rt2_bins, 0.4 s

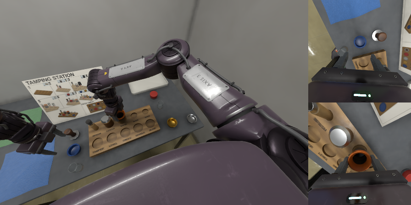R 487 66 104, 0 0 -100, 85 -53 0, 67. L 394 347 163, 0 0 -100, 94 -35 0, 70. Base. Camera 124 -23 658, 54 -21 -81, -36 -93 0

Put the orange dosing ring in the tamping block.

0 129 129 117 128 128 128 106 128 128 128 128 128 128 93 128 128 128
